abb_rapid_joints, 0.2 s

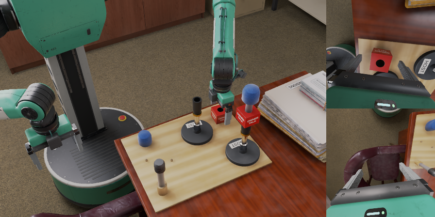R joints 83 39 -73 89 -96 102 -131, 651 -224 247, 0 0 -100, 0 100 0, 110. L joints 90 55 -113 91 89 -67 -64, 602 382 46, -1 1 -100, 98 -19 -1, 110. Torso joints 612. Camera 1372 -248 1036, -64 32 -70, 50 86 -6
T_ROB_R: MoveAbsJ [82.9,38.6,-72.5,89.1,-96.2,102.4,-131.1], vmax, fine, tool0;
T_ROB_R: g_MoveTo 110.0;
T_ROB_L: MoveAbsJ [90.0,55.0,-113.3,91.5,89.3,-67.1,-64.0], vmax, fine, tool0;
T_ROB_L: g_MoveTo 109.6;
Set_torso [611.8];

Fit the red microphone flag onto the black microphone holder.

T_ROB_L: MoveAbsJ [88.8,54.6,-113.3,90.9,88.7,-66.0,-63.9], vmax, fine, tool0;
